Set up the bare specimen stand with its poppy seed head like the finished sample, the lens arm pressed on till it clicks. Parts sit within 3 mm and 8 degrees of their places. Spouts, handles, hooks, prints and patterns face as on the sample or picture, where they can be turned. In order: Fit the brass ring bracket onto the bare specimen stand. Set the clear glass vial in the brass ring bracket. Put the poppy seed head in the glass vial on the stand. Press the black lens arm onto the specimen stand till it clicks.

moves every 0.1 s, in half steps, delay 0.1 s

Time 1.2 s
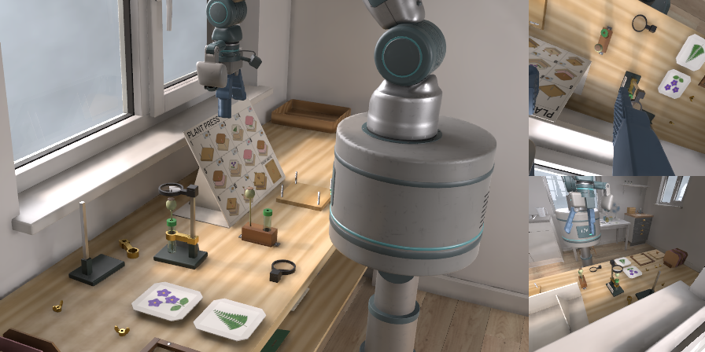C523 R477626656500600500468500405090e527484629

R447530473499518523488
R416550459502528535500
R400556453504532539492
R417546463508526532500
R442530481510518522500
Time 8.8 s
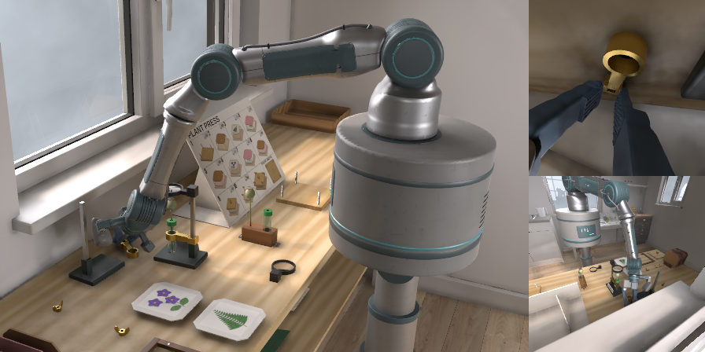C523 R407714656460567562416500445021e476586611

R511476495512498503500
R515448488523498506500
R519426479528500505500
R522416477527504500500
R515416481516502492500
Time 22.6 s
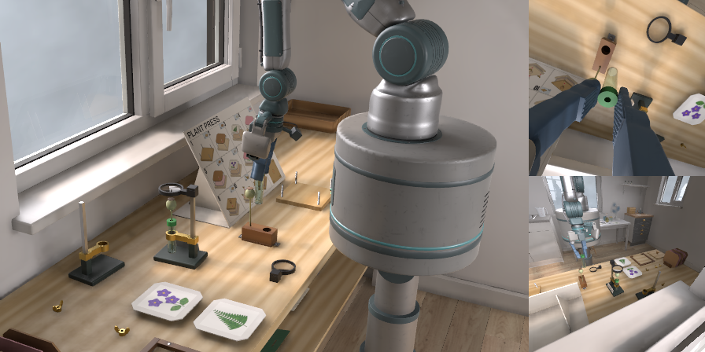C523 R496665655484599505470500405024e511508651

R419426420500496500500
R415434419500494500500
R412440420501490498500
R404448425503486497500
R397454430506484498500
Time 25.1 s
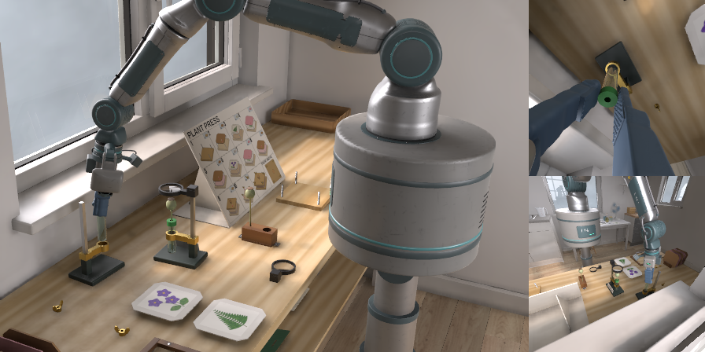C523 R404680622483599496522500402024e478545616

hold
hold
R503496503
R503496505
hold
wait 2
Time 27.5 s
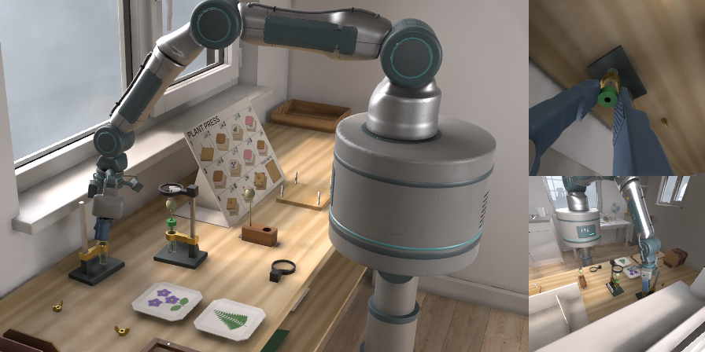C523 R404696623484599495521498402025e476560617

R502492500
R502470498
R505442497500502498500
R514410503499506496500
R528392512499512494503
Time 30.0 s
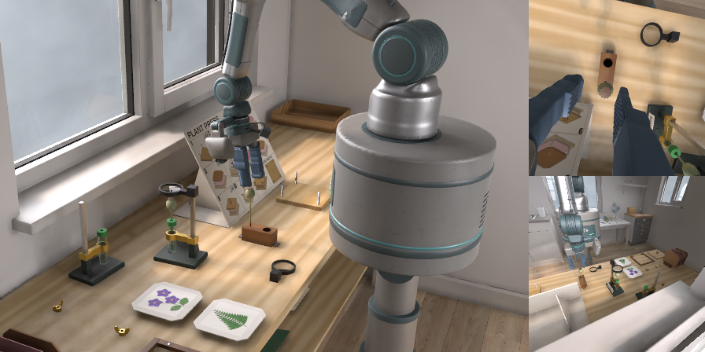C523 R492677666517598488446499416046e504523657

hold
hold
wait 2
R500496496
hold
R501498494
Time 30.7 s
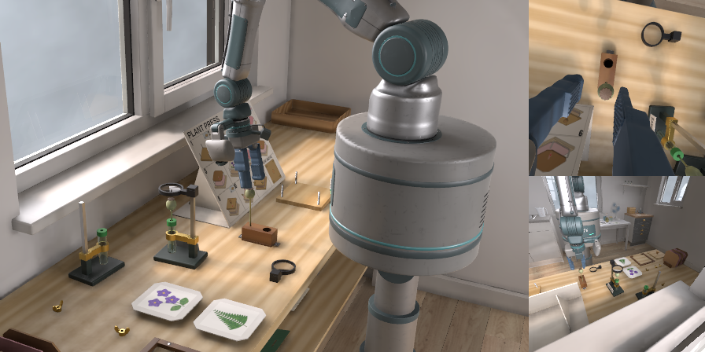C523 R492678666517598488446499416046e503523657

hold
R501498497
hold
R502508499500500500494
R503528501
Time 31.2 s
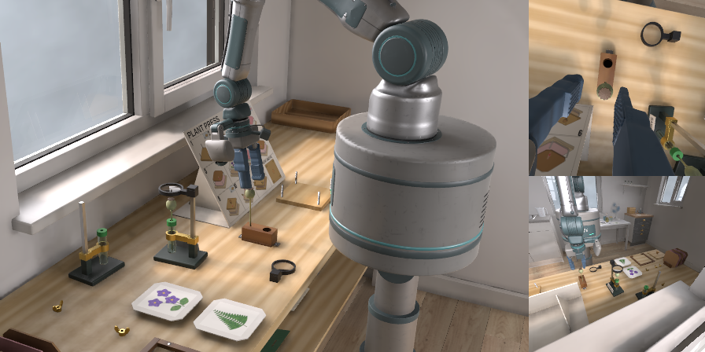C523 R492678666517598488446499416046e503523657

R503542501502500499491
R501542502
R503532501
R504520500
R502510499501500502488
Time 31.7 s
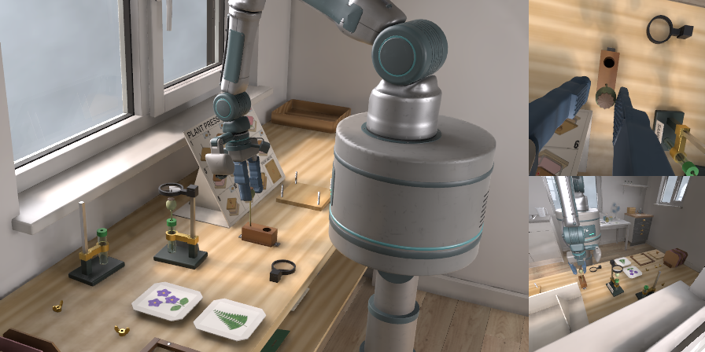C523 R492687667518598488446500416037e500531659

hold
hold
hold
R502484496
R503462498
R501436497499498498500
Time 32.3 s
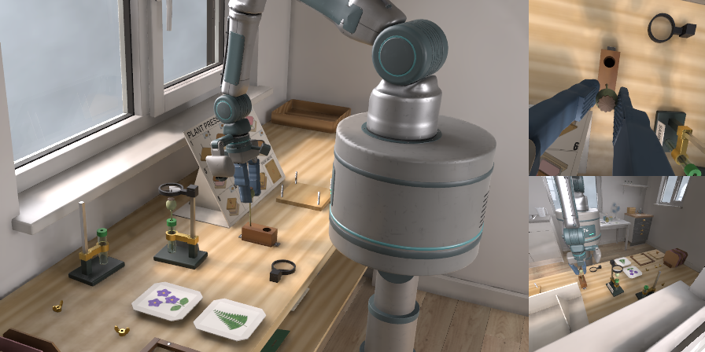C523 R492688667518598489446500416025e500532659

R497420495497494495500
R478412488493482493500
R449410481489466490500
R417422477491456491500
R393446476494456496500
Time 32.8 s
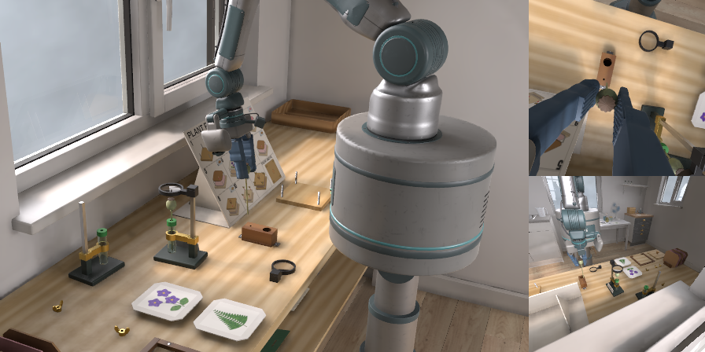C523 R488668665523596487457498410025e503518652

R378468473495458504500
R374478471498460507500
R376478466500460510500
R379476461499460510500
R382472454498460510500
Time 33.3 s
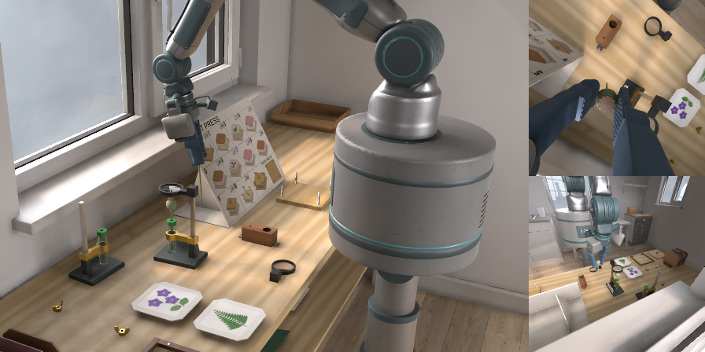C523 R457659659525597494494495400025e494521639

R386468448498458510500
R394466438499456510500
R400466428500456510500
R406476418500456508500
R411490411500454506500
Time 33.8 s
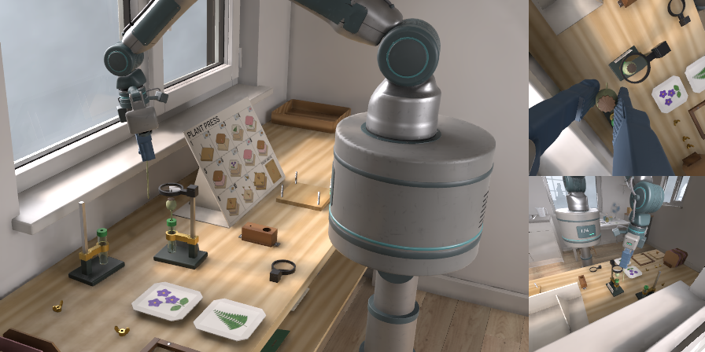C523 R428651645518598501532495405025e487526625

R420512415499456502500
R434534429501462498500
R454546450499470497500
R475542470500480497500
R490528487498488499500
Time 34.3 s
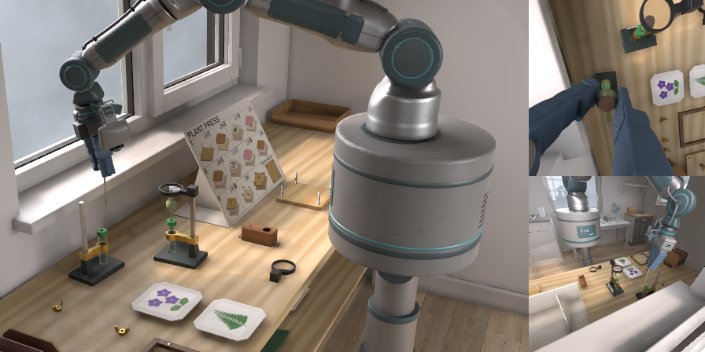C523 R408656625517598508563495423025e479542612

R500510497500496500500
R501500501
hold
hold
hold
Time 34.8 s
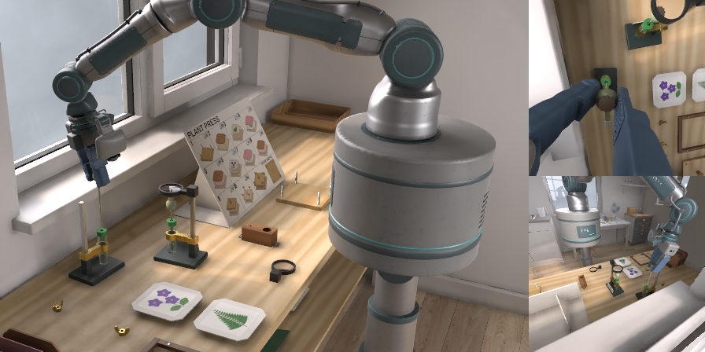C523 R406660623518598509567494426025e477548611

hold
R504496504
R506496506
hold
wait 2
R503504500
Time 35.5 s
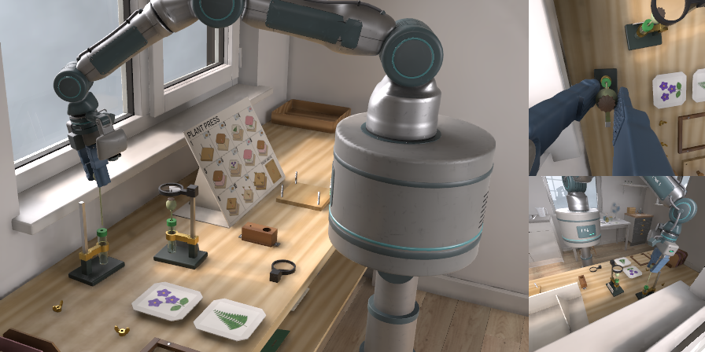C523 R406660624518598508567494426025e477547611

R501512499501500501500
R501518499
R501520499
R503530500
R503544500500500500500
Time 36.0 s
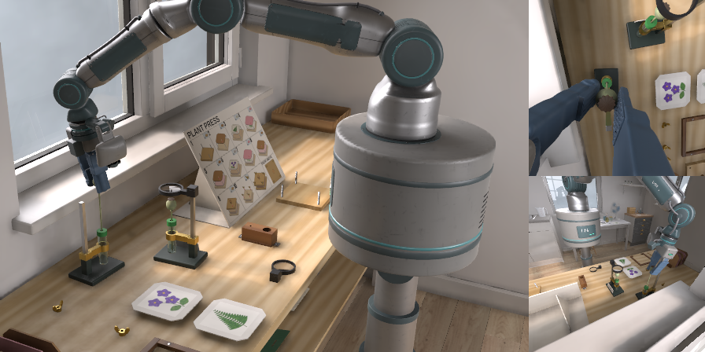C523 R406665624517598509567495426025e477550610

R503556500501500499500
R503566500
R503566500500500497500
R503558500
R504542501
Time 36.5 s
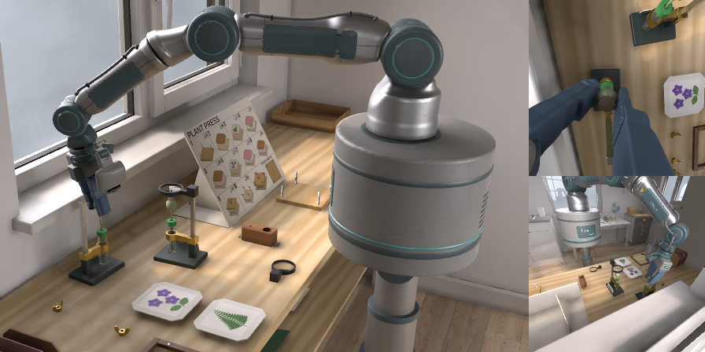C523 R406681623520598510567494426025e475565610

R501524501
R501508501
R504500501
hold
hold
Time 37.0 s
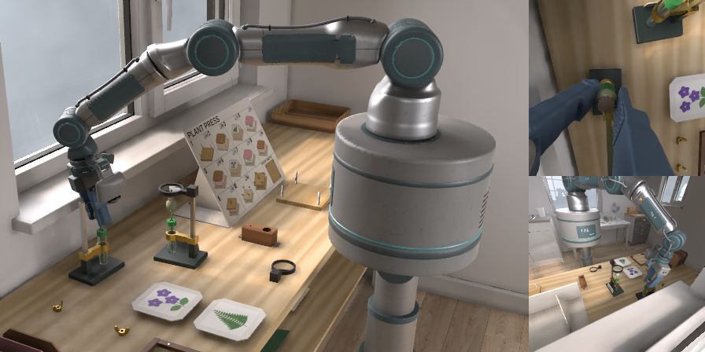C523 R406686623519598510567494426025e475572610

hold
R504498501500500500512
hold
hold
hold
R503492500
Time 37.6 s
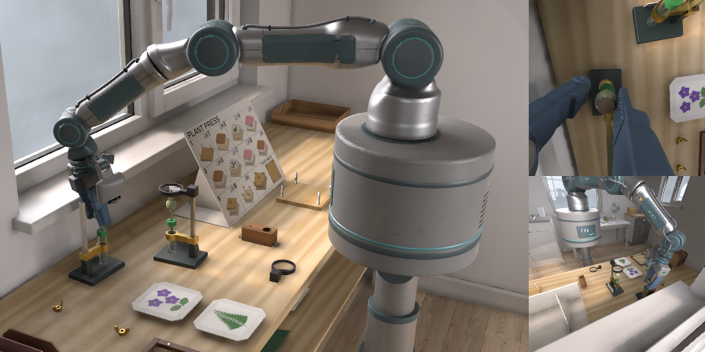C523 R406686624519598510567494426037e475572610

R504470498
R508446497501500501500
R515426495509500503500
R529420492520500502500
R553426487531500505500
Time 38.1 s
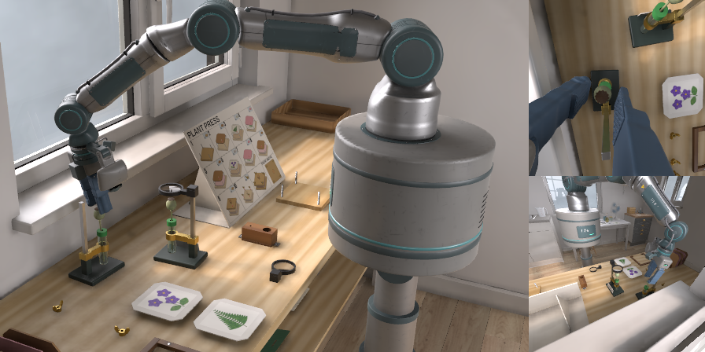C523 R407675623518597514567498426037e475561609

R581438483540498507500
R608462481541494505500
R622486487541490501503
R629510494535488499500
R628524498530486499500
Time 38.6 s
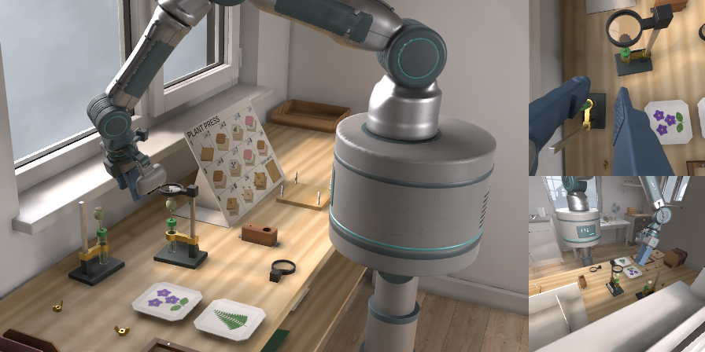C523 R431665618512588546570525433039e481534595

R626532500523484498500
R626538501517482499500
R623540501508482500500
R623544501501482499500
R622546500497482494500
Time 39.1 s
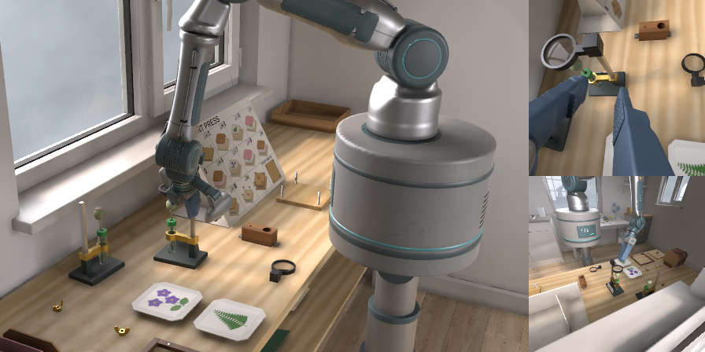C523 R463675618504580560579534450040e484531584

R623548500492482491500
R623550500487484488500
R624552500482486483500
R619558499479488481500
R615562499476490480503
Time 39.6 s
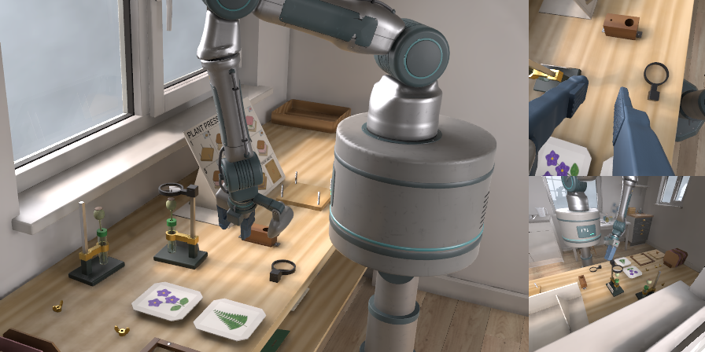C523 R494688617503585552589521460040e482538580

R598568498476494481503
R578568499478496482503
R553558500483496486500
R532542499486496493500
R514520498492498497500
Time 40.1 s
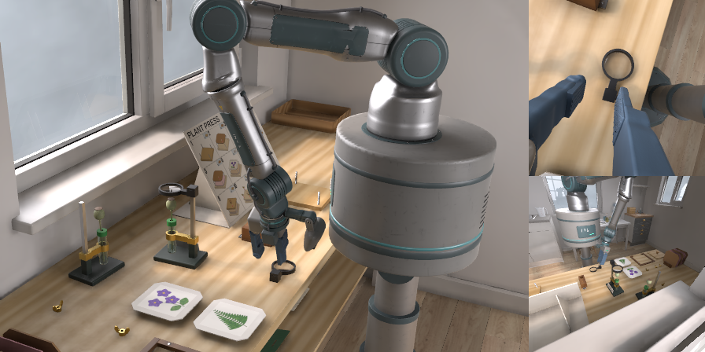C523 R514705617514592537593501463043e477554587

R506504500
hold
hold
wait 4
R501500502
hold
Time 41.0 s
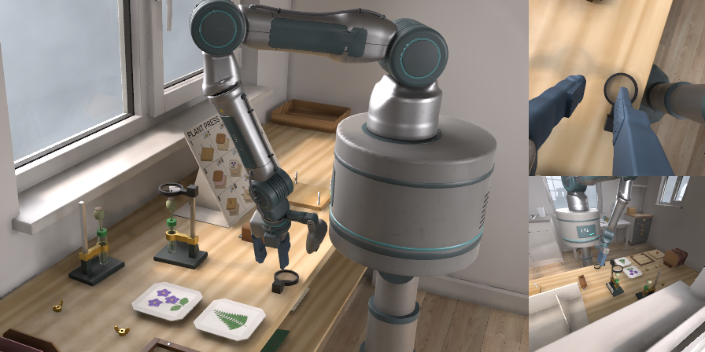C523 R515706616515593535593499463043e476557589

hold
hold
R501498476
R503498452500502500500
R507500435
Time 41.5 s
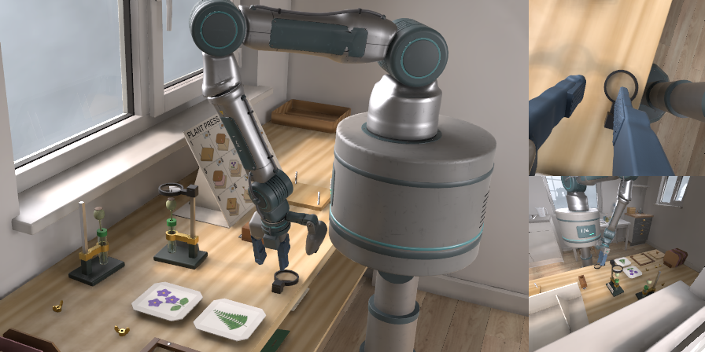C523 R515707614515593535593499463043e476557587

R513506439498502501494
R511520463
R504530490498500501490
R501534502
R499532503
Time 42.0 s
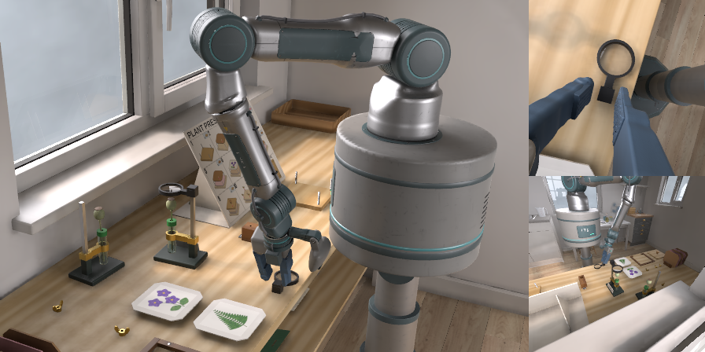C523 R516711604515593535592499462033e480560572

R500522500
R500514500
R503506501
hold
hold
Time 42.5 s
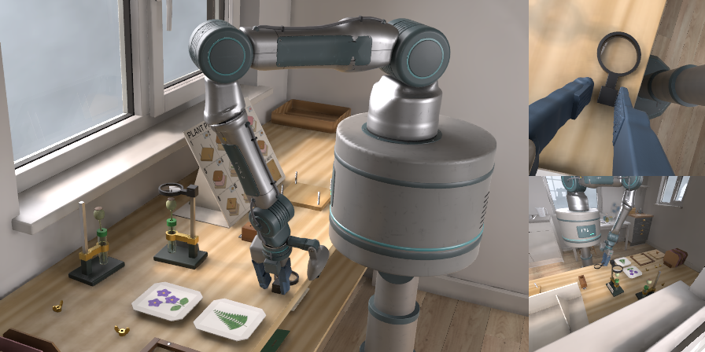C523 R516716604515593534592499462033e479566572

R503498501500500500467
hold
hold
hold
hold
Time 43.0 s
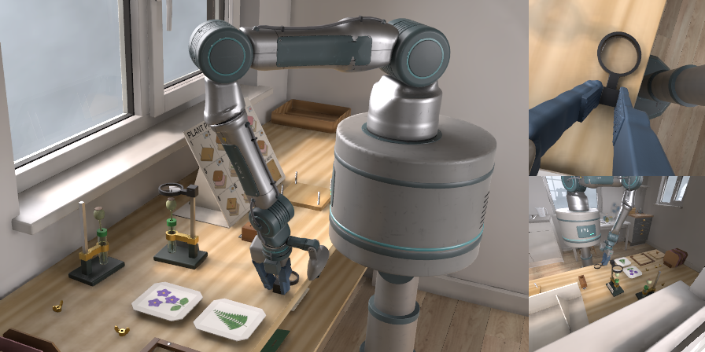C523 R516716604515593534592499462021e479566572

hold
R498468501501498504500
R490436502504498509500
R463408504507496519500
R435398509514494525500
R406400513520494528500
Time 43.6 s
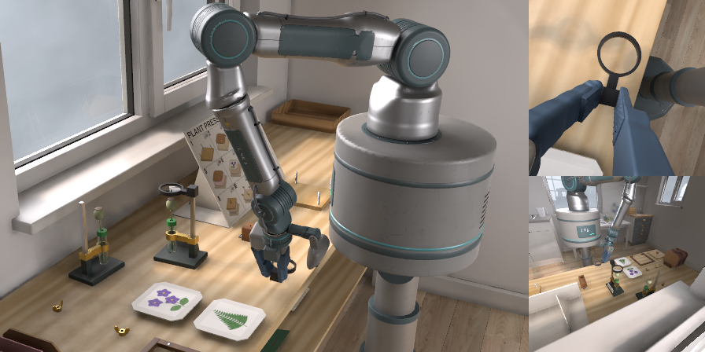C523 R512706604508593537593506463021e481555571

R391408513526496530500
R382418515530500528500
R379424515532504525500
R378430515531510518500
R377432514528514509500
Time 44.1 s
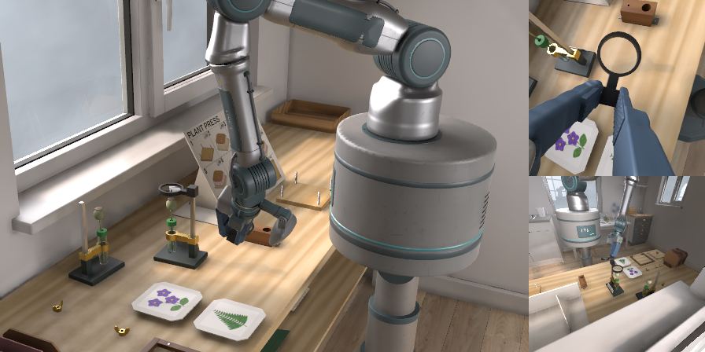C523 R484683607486582555589535470021e487535568

R378438512523520500500
R379442511515522494500
R382448510504522489500
R383450510496520485500
R383454508484518482500
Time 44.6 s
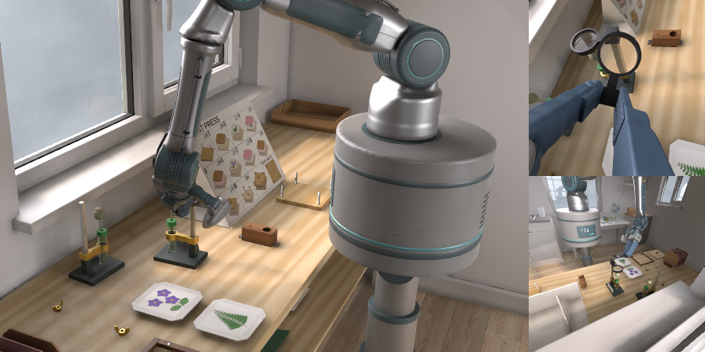C523 R452668610498572570583539461021e486532574

R384456507477514481500
R378462506468508483500
R375466504465502485500
R380476504464496488500
R391488504467494493500
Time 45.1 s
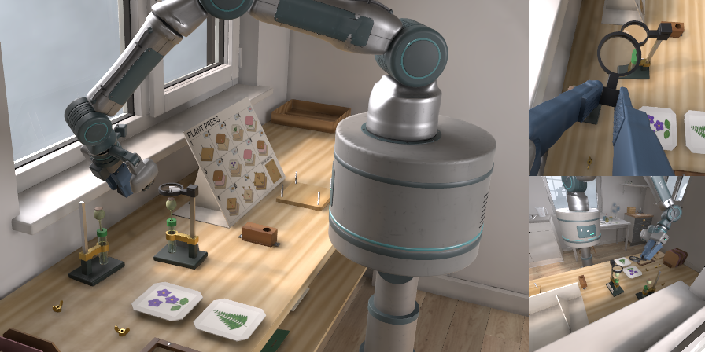C523 R420658612519584551583515446021e480541588

R414506503473492497500
R437520503480494499500
R465526501488494500500
R485526502493496500500
R498514501
